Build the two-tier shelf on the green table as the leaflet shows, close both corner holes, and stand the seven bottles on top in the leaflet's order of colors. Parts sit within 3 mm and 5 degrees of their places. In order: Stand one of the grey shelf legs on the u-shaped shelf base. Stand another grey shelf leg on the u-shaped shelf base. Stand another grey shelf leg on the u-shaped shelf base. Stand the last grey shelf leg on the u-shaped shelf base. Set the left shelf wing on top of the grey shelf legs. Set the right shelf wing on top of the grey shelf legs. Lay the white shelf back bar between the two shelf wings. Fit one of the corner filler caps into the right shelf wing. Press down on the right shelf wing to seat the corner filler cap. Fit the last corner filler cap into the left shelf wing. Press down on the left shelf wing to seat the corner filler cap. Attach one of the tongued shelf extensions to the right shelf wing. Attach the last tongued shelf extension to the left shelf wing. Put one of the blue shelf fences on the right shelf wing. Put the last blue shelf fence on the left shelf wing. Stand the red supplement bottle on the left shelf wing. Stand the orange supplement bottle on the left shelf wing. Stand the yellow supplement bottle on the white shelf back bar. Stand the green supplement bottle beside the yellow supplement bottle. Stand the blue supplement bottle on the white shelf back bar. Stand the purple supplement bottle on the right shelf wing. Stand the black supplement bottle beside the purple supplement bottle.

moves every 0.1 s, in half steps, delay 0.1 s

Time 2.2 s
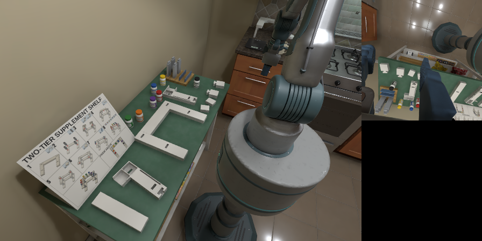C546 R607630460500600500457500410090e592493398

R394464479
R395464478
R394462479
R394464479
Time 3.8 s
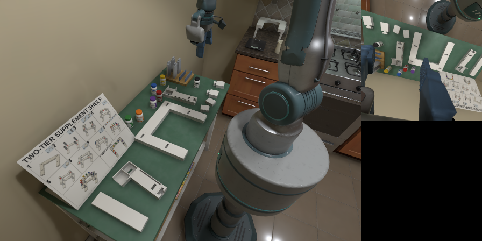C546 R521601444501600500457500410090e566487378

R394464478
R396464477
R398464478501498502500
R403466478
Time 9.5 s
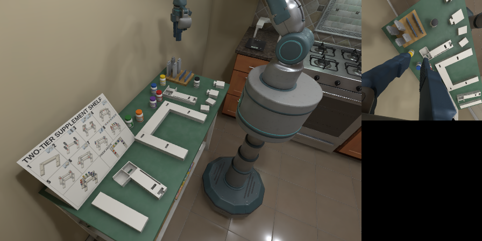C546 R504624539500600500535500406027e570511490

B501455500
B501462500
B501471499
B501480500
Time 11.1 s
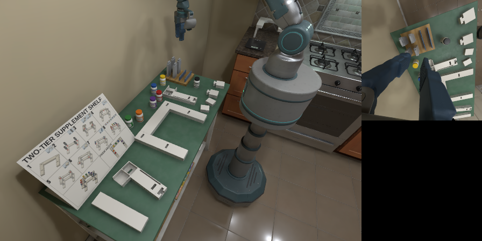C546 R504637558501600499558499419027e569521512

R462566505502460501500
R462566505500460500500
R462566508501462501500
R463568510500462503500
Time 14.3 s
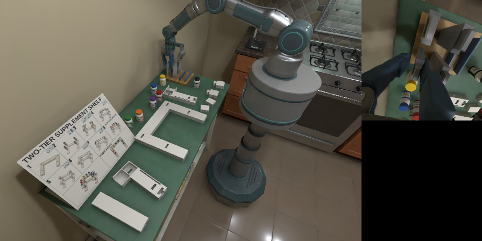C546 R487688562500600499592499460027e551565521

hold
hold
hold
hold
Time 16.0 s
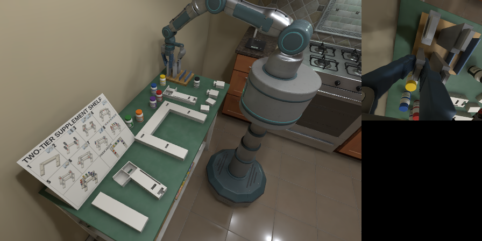C546 R487684562501600500592499460015e552560520

R496408456
R491412432
R488428414
R485454397
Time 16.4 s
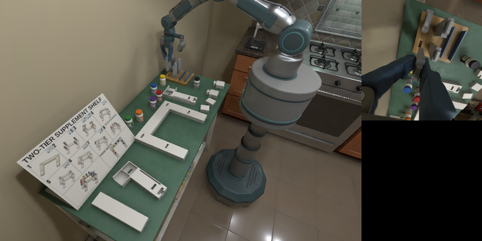C546 R486667552500600501592500460015e553544511

R481478390
R481492386
R481496386498500501500
R483498385
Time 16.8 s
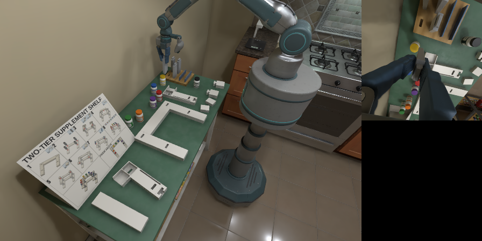C546 R482663530501600501592499460015e550538499

R482496387
R484496387
R484498387
R484498387
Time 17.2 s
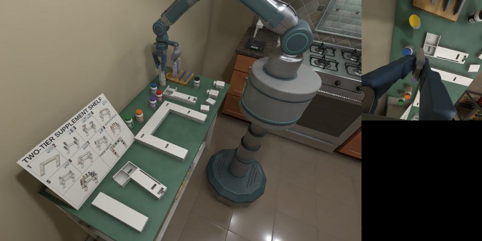C546 R478663506501600501591500460015e547536486

R482496387
R482496387
R485498388
R485498388
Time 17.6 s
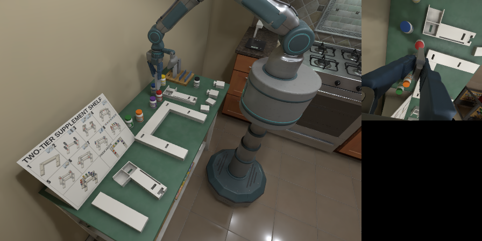C546 R474663483501600501591500460015e545536474

R483498389
R483502389
R485506388497500499500
R485510388
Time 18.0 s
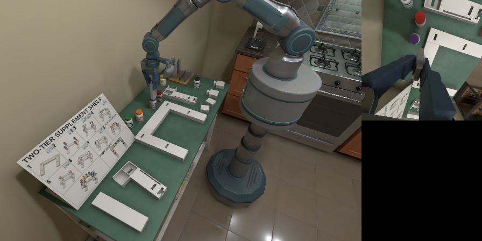C546 R470664460501600501592499460015e543539461

R485510388
R485512388
R485510388
R485512388
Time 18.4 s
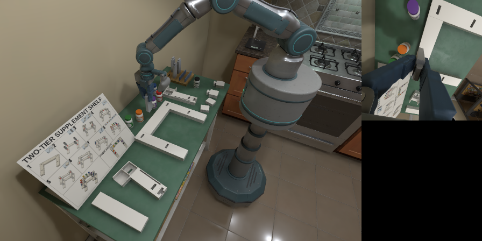C546 R466666437502600500591499460015e541547448

R484514393
R486520401
R488526415
R495534445
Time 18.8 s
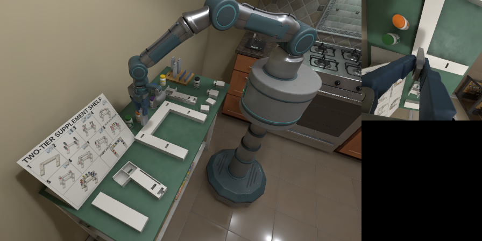C546 R462670415502600501591499460015e540559437

R499536474
R502524495
hold
hold
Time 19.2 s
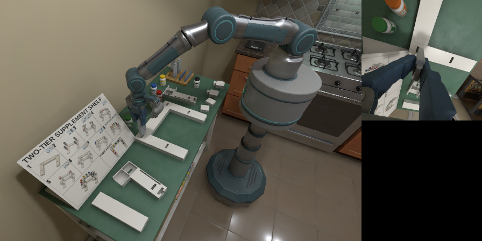C546 R461677410501600500591499460015e539564435

hold
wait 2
R503498503
R504498505
hold
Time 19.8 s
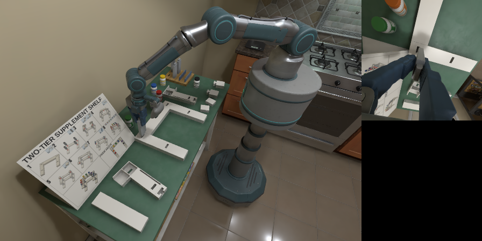C546 R461677410501600500591499460015e539564435

hold
hold
R501500502500502500500
R498506505
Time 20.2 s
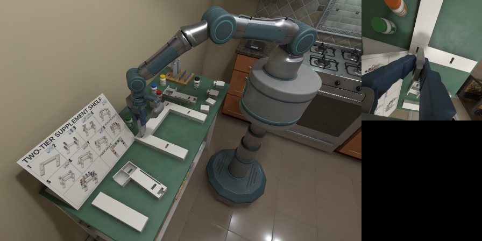C546 R461677410501600500591499459015e539565435

R496512506
R494510507501500502500
R498508505
R501508502
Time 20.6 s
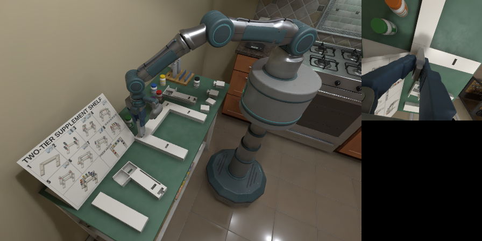C546 R460680411501600500591499459015e538568436

R504510500
R504512500
R503512501
R503512501
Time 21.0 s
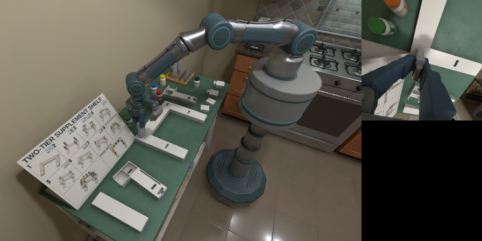C546 R459683411501600500591500459015e538570436

R505514502
R505512502
R505506502
hold
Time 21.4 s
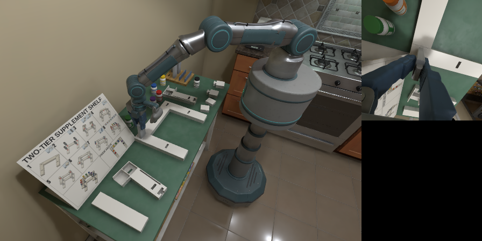C546 R459686411501600500591500459015e538573435

hold
R504500500499500498511
hold
hold
hold
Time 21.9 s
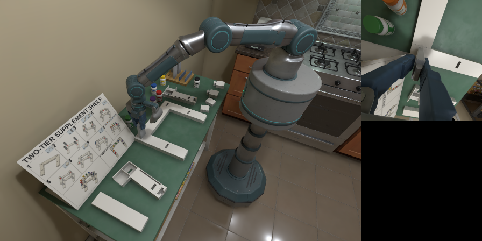C546 R459686411501600500591499459026e538573435

R505490502
R507478501501500502500
R509458500
R506434499
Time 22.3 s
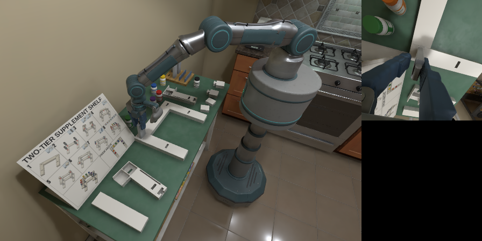C546 R460684411501600501591500459026e538569435

R508418512
R511412533
R515428561
R520458590
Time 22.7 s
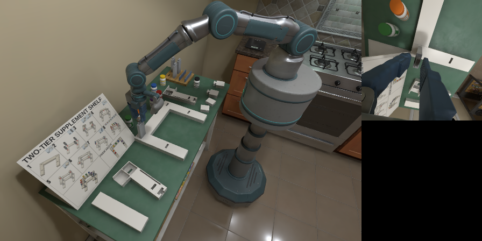C546 R461668415500600501591500459026e541554439

R524484610
R525494616
R526494614
R528494613
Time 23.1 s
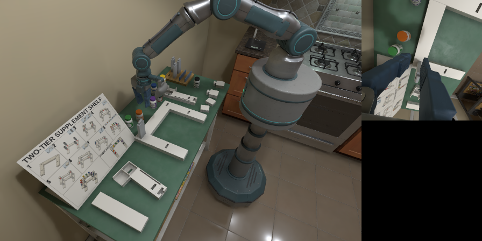C546 R465665437500600500591500459026e542544451

R528494613
R526496614
R524494614
R527496615
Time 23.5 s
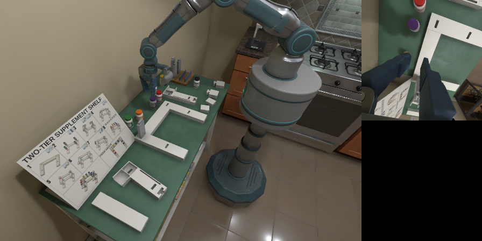C546 R470665460501600500591499459026e544538464

R527494615
R526496614
R526494614503498501500
R526494614
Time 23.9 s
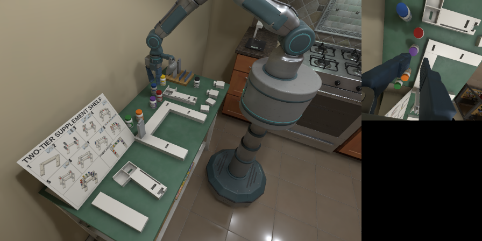C546 R475664483501600500591499459026e546536477

R527494613
R527496615500500500500
R527496615
R525496616
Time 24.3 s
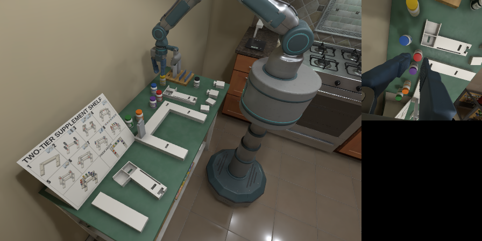C546 R480664507500600500592500460026e549535490

R525496614
R526496613
R526494613
R526494613
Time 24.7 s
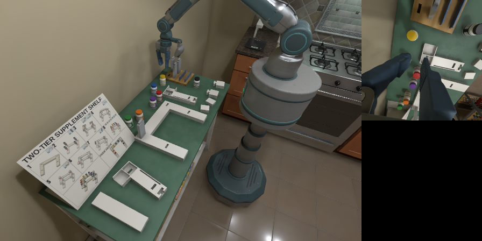C546 R484663530500600500592500460026e552538503

R526496613
R526496613
R526496611
R526496611
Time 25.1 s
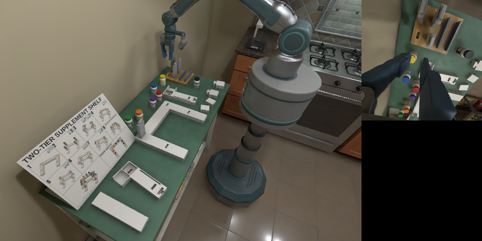C546 R489663554500600499592500460026e556543515

R524500608
R523508599
R517522573
R512534541
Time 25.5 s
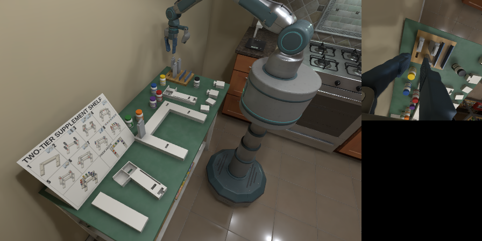C546 R494664576500600499592499460026e559553526

R506530513
R503514501
R501500497
hold
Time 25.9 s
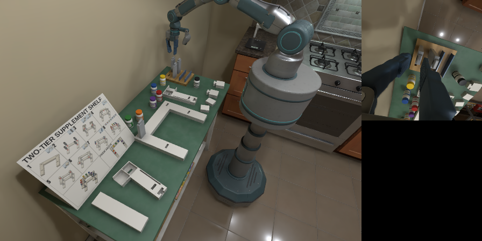C546 R494670579500600500592500460026e559556528

hold
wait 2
R501498493
R500496491
hold
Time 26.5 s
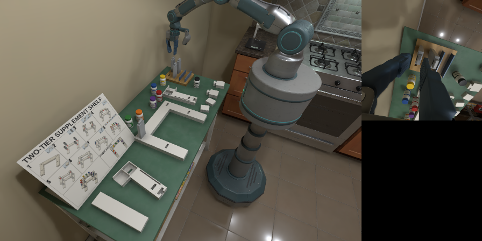C546 R494670579500600500592500460026e558556527

R500496496
R501498497
hold
R505508496
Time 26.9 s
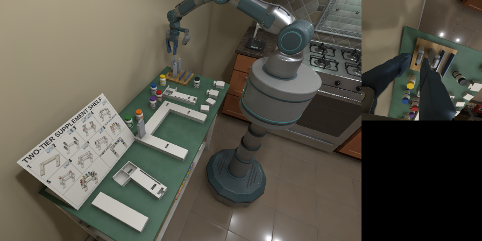C546 R494670579500600500592500460026e558556527

R507526492
R507544490
R504550494
R502552495
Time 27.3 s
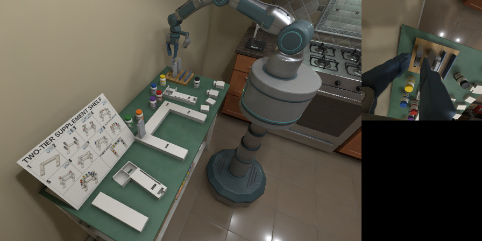C546 R495678578500600500592500460026e557560528

R501548497500500500500
R501540497
R499528498
R499514498
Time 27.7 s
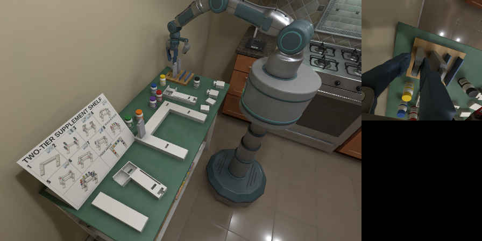C546 R495687578501600499592499460026e556568529

R499504498
hold
hold
R503496497500500500474
R501496497
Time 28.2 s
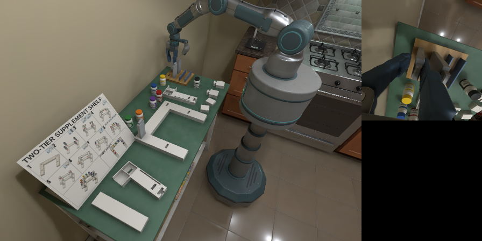C546 R494688578500600500592499460026e556569529

hold
hold
hold
hold
hold
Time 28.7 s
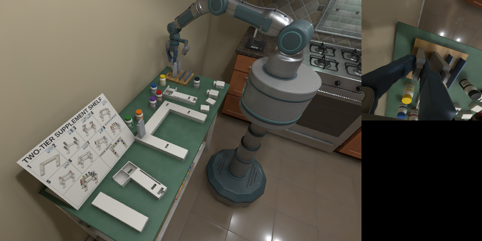C546 R494688578501600499592499460015e556569529

hold
R501470497
R499444492
R488424468
R479426439
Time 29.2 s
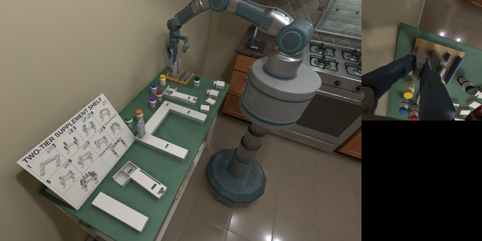C546 R493679576500600499592500460015e556561527

R469432417
R469444406
R471452401
R474456398
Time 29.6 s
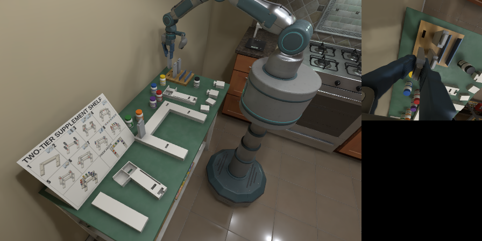C546 R487667558500600500592500460015e554548516

R477468394
R481480390
R485492388
R489496387
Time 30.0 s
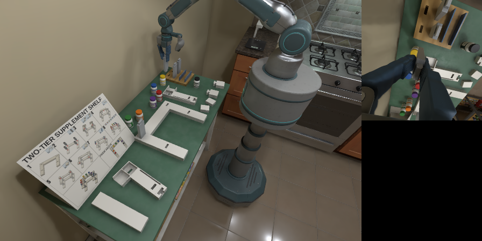C546 R482663536500600500592500460015e551540504

R496498388
R500496388
R506496387
R509496388
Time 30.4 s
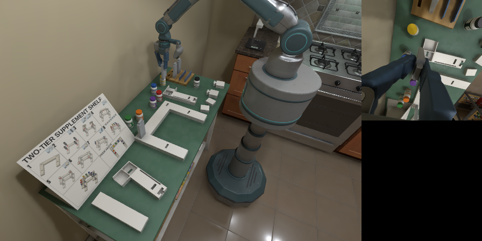C546 R482663513501600500592500460015e550534492

R514498389497502499500
R518500389
R524512393
R528526399
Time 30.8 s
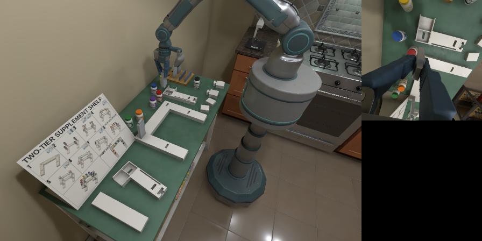C546 R485664490501600500591499459015e549530480

R526540413
R523546430
R517548459
R511542482
